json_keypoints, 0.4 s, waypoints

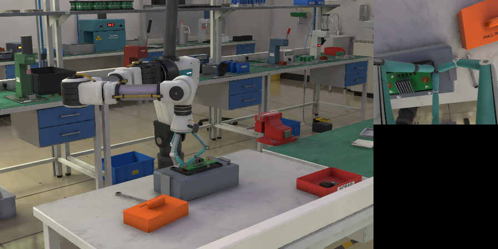R 423 -360 94, 1 0 -100, -72 -70 -1, 9, tips 0 -12 166, 10 5 167, -10 5 167. Base. Camera 1605 -1598 671, -67 71 -23, 73 68 -1
{"arm": {"points": [422.3, -360.9, 214.0, 433.6, -350.0, 94.1, 412.4, -370.6, 93.9], "thumb": [0.0, -11.5, 166.5], "index": [9.6, 5.2, 166.8], "middle": [-9.6, 5.3, 167.0]}, "base": [0.0, 0.0, 0.000]}

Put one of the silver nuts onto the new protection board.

{"arm": {"points": [389.7, -321.5, 211.5, 398.9, -316.6, 91.6, 381.5, -326.5, 91.5], "thumb": [0.0, -10.0, 166.0], "index": [6.0, 3.8, 165.3], "middle": [-7.4, 3.9, 165.7]}, "base": [0.1, -0.1, 0.000]}
